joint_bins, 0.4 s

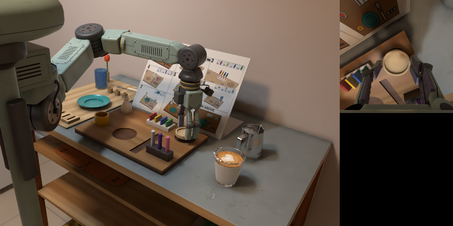R joints -29 106 85 111 74 89 -52, 626 -215 52, 0 0 -100, -50 -86 0, 69. Torso joints 576. Base. Camera -167 -689 546, 74 51 -43, 59 -81 6

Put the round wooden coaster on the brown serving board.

128 126 131 130 131 125 127 140 128 128 128 128
